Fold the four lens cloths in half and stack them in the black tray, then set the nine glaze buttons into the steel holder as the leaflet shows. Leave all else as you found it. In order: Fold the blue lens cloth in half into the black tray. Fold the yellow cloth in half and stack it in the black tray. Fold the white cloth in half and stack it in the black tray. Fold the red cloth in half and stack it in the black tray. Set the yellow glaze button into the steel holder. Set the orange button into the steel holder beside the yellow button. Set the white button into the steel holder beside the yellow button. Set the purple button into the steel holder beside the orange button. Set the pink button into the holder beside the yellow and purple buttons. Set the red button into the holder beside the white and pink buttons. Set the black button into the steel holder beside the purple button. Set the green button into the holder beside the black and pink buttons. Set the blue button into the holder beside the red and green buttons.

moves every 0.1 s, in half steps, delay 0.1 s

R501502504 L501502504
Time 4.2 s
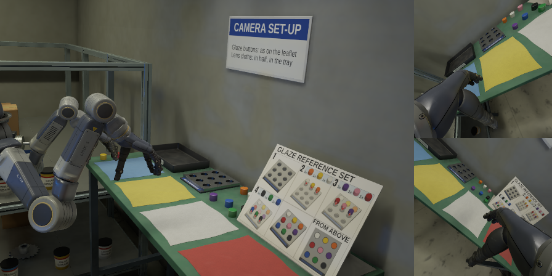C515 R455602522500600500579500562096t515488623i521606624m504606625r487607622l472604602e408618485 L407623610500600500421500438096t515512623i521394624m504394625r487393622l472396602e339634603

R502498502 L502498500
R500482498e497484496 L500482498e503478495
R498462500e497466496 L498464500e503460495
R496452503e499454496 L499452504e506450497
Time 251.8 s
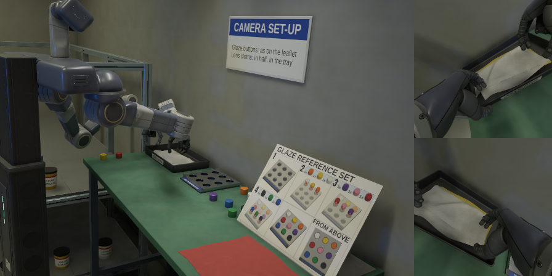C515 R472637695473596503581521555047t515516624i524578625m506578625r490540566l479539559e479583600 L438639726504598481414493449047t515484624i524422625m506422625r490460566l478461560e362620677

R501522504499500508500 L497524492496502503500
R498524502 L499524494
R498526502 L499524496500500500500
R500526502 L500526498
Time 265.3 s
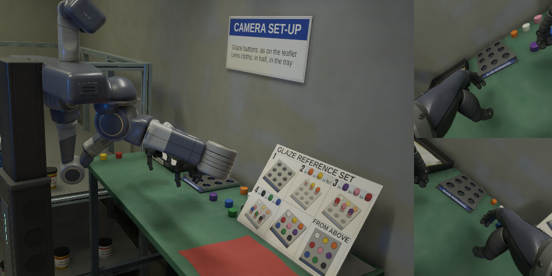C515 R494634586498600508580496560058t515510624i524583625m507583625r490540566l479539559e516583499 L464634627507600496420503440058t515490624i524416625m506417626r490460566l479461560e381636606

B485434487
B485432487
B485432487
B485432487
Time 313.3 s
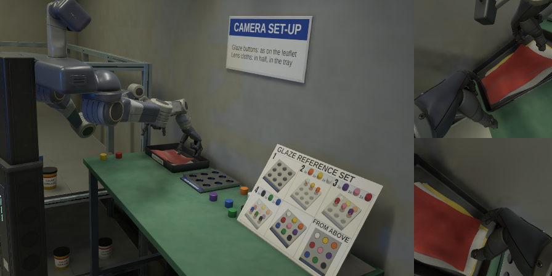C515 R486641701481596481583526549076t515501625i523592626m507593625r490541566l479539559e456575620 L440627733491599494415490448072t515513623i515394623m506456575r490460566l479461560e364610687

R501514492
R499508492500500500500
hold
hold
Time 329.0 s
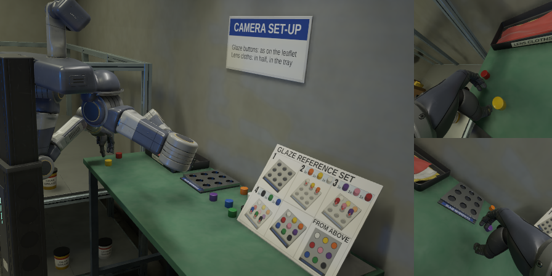C515 R483627608506600506588492548044t515517624i523576625m506576625r490540566l478539559e485583519 L392642690507600505477506403044t515483624i524424625m507424625r490460566l478461559e345633606

L509508482
L506518487
L503526491
L499526496
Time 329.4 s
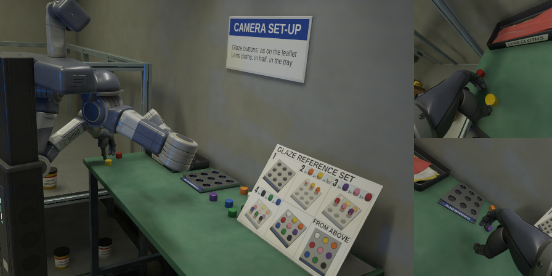C515 R483627608506600506587492548044t515517624i523576625m506576625r490540566l478539559e485583519 L394645687507600505477506403044t515483624i524424625m507424625r490460566l478461559e343631602

L498524498
L498518500
L498510500
hold
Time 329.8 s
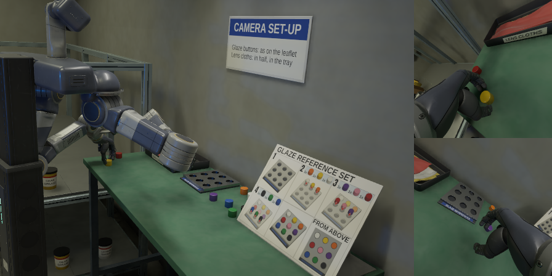C515 R483627608506600506587492548044t515517624i523576625m506576625r490540566l478539559e485583519 L394650686507600505477506403044t515483624i524424625m507424625r490460566l478461559e343630599

hold
hold
Lt500495500i500505500m500506500
Lm500510500
Lt500495500m500504500
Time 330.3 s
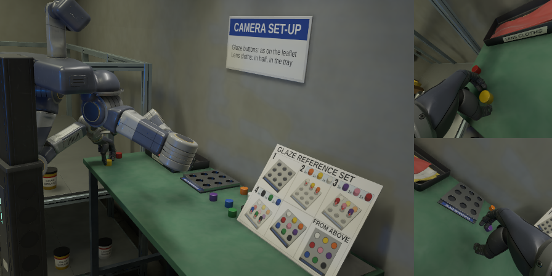C515 R483627608506600506587492548044t515517624i523576625m506576625r490540566l478539559e485583519 L394650686507600505477506403036t515479624i524428625m507429625r490460566l478461559e343630599

L498500500t500496500i500504500m500504500
Li500504500
Lt500497500
Lt500499500i500499500m500499500
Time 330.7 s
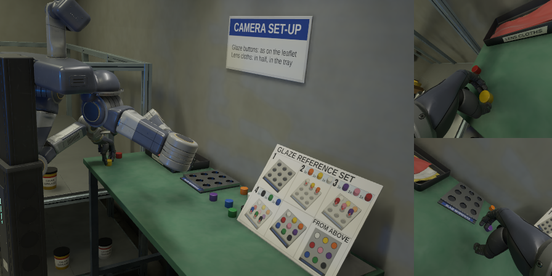C515 R483627608506600506587492548044t515517624i523576625m506576625r490540566l478539559e485583519 L394650686507600505477506403029t515476624i524432625m507432625r490460566l478461559e343630599

Lt500496500i499501500m500501500r500499499l501500499
Lt500494499m500502500r500500497l501500497
Lt500493498i499503499m500504499
Lt500494499i500504500m500504499r500500497l500500497
Lm500505499r500500497l500500498
Lr500500497l500500498
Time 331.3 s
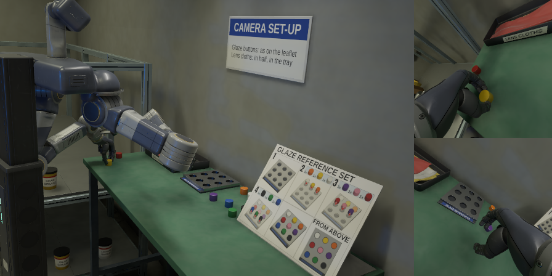C515 R483627608506600506587492548044t515517624i523576625m506576625r490540566l478539559e485583519 L394650686507600505477506403026t515474624i524433625m507433625r490460562l479461556e343630599

L498496500t501494499i500503499r500500497l500499498
L498490500t501495499i500502499m499503499l500499498
L502482500t500496499i500501499m499502499r499499499
L508474499500498500500r499498500
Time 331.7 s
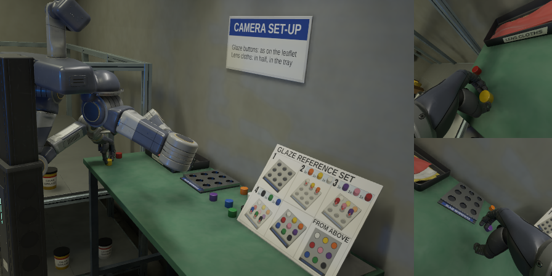C515 R483627608506600506587492548044t515517624i523576625m506576625r490540566l478539559e485583519 L394648686507600505477506403026t515475624i524433625m506434625r491460559l479460553e343631601

L518468497500496500500t500495499l500500501
L531468494500496500500t500493499i499503500m500503499
L541470493500496498500r500499499l500500499
L547474491500494498500m500504499
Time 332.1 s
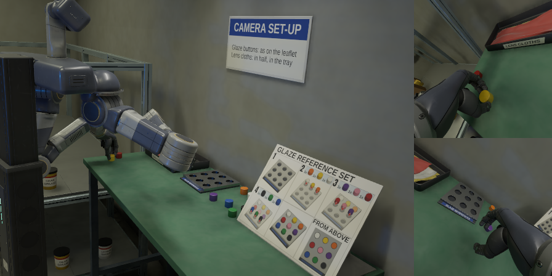C515 R483627608506600506587492548044t515517624i523576625m506576625r490540566l478539559e485583519 L400642686507600505480506402026t515474624i524433625m506434625r490458559l478459554e343635613

L550478493500494500500
L548482497500492500500t500495499m500503499
L547484500498492500500t500497499i500502499m500502499r500500501l501500501
L543486500498494500500i500501499r500501502l501500502
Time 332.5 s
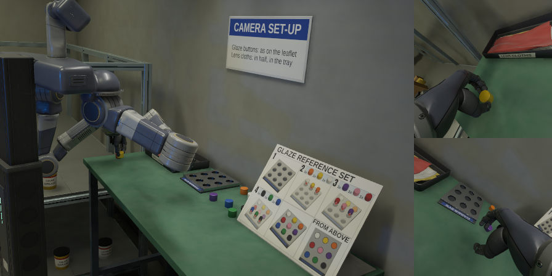C515 R483627608506600506587492548044t515517624i523576625m506576625r490540566l478539559e485583519 L411638684507600506485507401026t515474624i523433626m506434625r490458558l478459552e347637636

L536490499500496500500t500497500i500501500
L526492499500496500500t500494499i500502500r500501502l500500502
L514494499t500492498i500503499m500503499r500500499l500500501
L506496501t500493498i500503499l500500499
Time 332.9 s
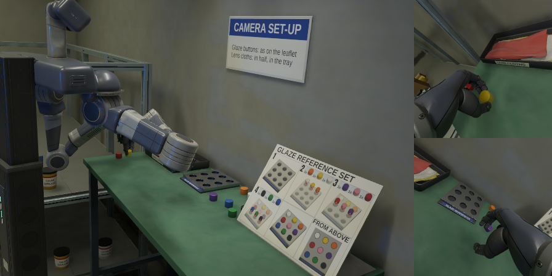C515 R483627608506600506587492548044t515517624i523576625m506576625r490540566l478539559e485583519 L418636685506600506489507401026t515475625i524433625m506434625r490459561l479460555e352635648

L500498500t500494499
Lt500493499i499504500m500504499
Lr500499499
Ll500499499
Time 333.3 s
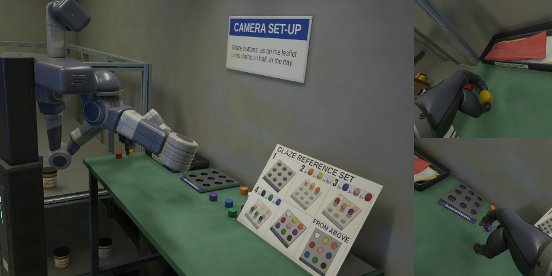C515 R483627608506600506587492548044t515517624i523576625m506576625r490540566l478539559e485583519 L419635685506600506489506401026t515474624i524434626m506434625r490459559l478460554e352635648

Lt501495499i500502499m500503499
Lt501496499r500500501l501500500 B505495493
Lt501497500m500502500r500501502l501501502 B514485479
Li500501500r500501503 B524473463
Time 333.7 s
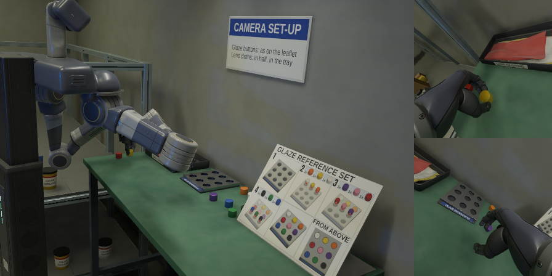C515 R484626607507600506588491546044t515517624i523576625m506576625r490540566l478539559e487583516 L422635684507600505487506401026t515475624i524434625m506434625r490458559l479459553e357635649

Lt500496499l500501502 B532464453
Lt500496499 B535460448
Lt500497499r500500501l500500501 B533463451
B526471460
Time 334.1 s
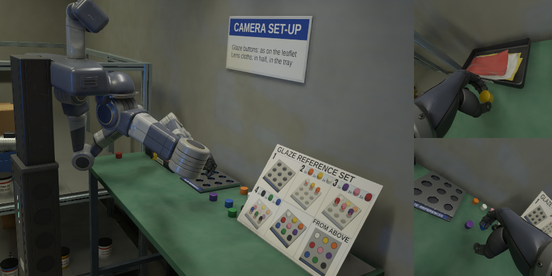C515 R510627588507600505594492533044t515517624i523576625m506576625r490540566l478539559e498583497 L459636673507600505473506404027t515475625i524433626m506434626r490459561l478460556e389635648

Lr500501502l501500501 B516482474
Lt500498500l501500501
Ll500500501
Lr500500501l500500501
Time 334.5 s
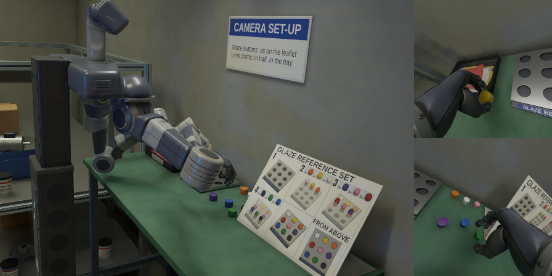C515 R518627578507600505596492527044t515517624i523576625m506576625r490540566l478539559e500583491 L472635666507600504467506406027t515476625i524434626m506434626r490460563l479460557e398635645

hold
hold
Lm500501500
Ll500500501
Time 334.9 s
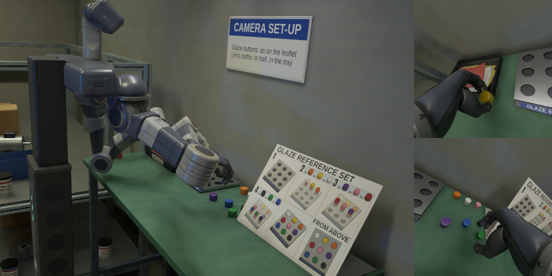C515 R517627579507600504596492527044t515517624i523576625m506576625r490540566l478539559e500583491 L472636667507600504467506406027t515476625i524434626m506434626r490460564l479460558e398635646

hold
Lm500501499
hold
L502500500r500500501
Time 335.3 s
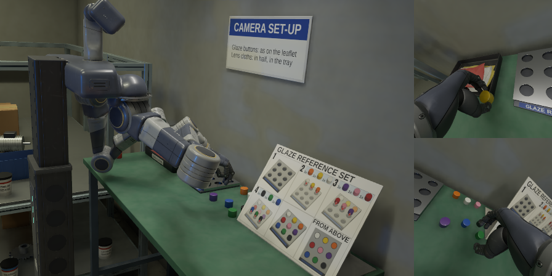C515 R517627578507600504596492527044t515517624i523576625m506576625r490540566l478539559e500583491 L472635667507600504467506406027t515476625i524434626m506434626r490460564l479460558e398635646

L512498498
L522498496500498500500
L538500495500496500500
L553500492500494500500
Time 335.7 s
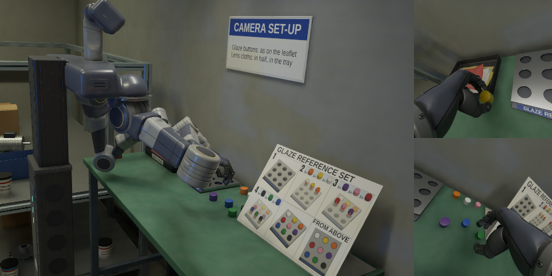C515 R517627578507600504596492527044t515517624i523576625m506576625r490540566l478539559e500583491 L476635666507600504468506405027t515476625i524434626m506434625r490460565l479460559e403633650

L563500491500494498500
L567500488500494498500
L565500488500494498500
L565500490500494498500
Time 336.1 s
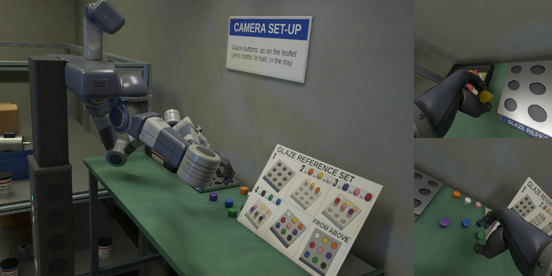C515 R517627579507600504596492527044t515517624i523576625m506576625r490540566l478539559e500583491 L490636664507600505473506404027t515476625i524434626m506434625r490460565l479460559e417628656

L565502490500494498500
L567502488500494498500
L569504488
L569506489
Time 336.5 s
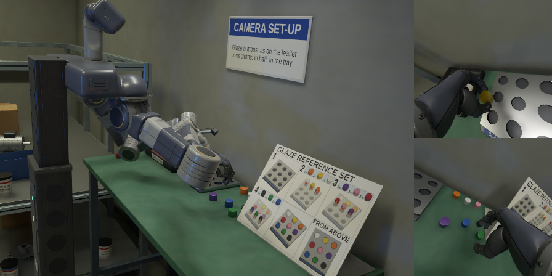C515 R517627578507600504596492527044t515517624i523576625m506576625r490540566l478539559e500583491 L505637662507600505477506403027t515476625i524434626m506434625r490460565l479460559e430621655

L569510489e552464497
L565512490
L555514492
L541516493
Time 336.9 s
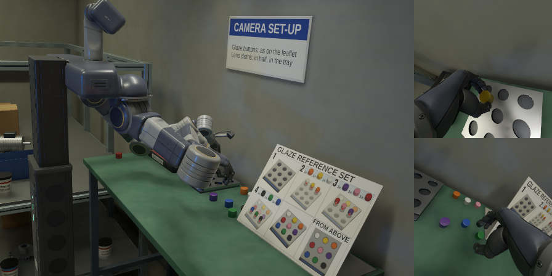C515 R518627578507600504596492527044t515517624i523576625m506576625r490540566l478539559e500583491 L521640659507600505477506403027t515476625i524434626m506434625r490460565l479460559e440614653

L526518495
L512516498
L504508499
hold
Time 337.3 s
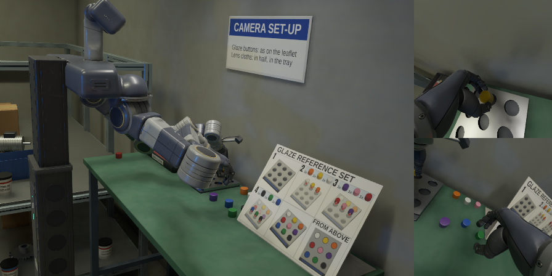C515 R517627578507600504596492527044t515517624i523576625m506576625r490540566l478539559e500583491 L526643658508600505477506403027t515476625i524434626m506434625r490460565l479460559e442613652

hold
L498500498
L498504498
L498506500
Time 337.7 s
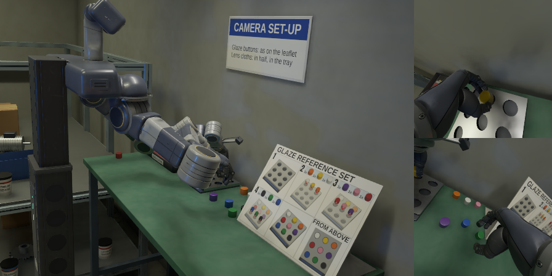C515 R517627578507600504596492527044t515517624i523576625m506576625r490540566l478539559e500583491 L526644658508600505477506403027t515476625i524434626m506434625r490460565l479460559e442613652

L496506501
L496506501
L496506501
L498506500
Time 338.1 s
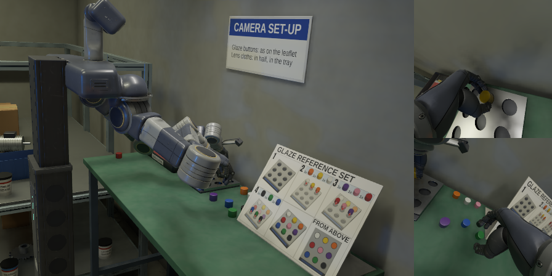C515 R517627578507600504596492527044t515517624i523576625m506576625r490540566l478539559e500583491 L526646658508600505477506403027t515476625i524434626m506434625r490460565l479460559e442614651

L498506500
L496504501
hold
hold
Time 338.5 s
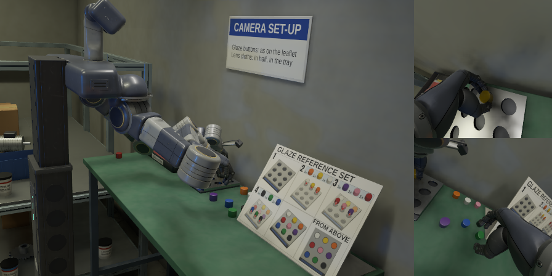C515 R517627578507600504596492527044t515517624i523576625m506576625r490540566l478539559e500583491 L526647658508600505477506403027t515476625i524434626m506434625r490460565l479460559e442614651

L498498500
Lt500498500i500501500
Lt500499500i500501500
Lt500501500i500499500m500499500
Lt500502500i500497500m500497500
Lt500504500i500496500m500496500
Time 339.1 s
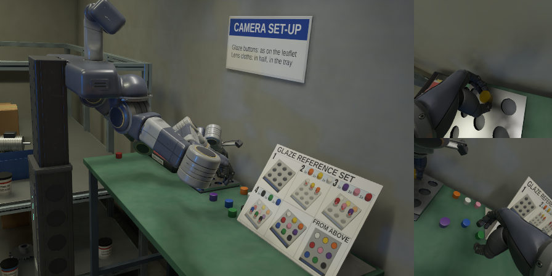C515 R517627578507600504596492527044t515517624i523576625m506576625r490540566l478539559e500583491 L526647658508600505477506403029t515477625i524433626m506433625r490460565l479460559e442614651

Lt500505500i500494500m500494500
Lt500503500
Lr500500501l500501501
Lt500499500
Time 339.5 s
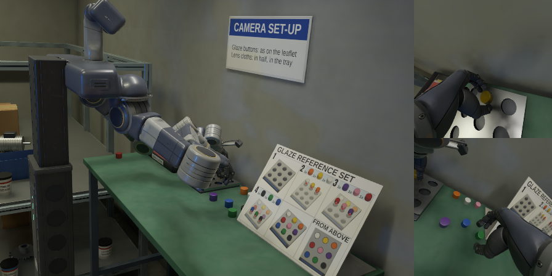C515 R517627578507600504596492527044t515517624i523576625m506576625r490540566l478539559e500583491 L526647658508600505477506403039t515481625i524427626m506427625r490460566l478461559e442614651

hold
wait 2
L496482501m500499500
L494464501t500501500i500499500
L485456505
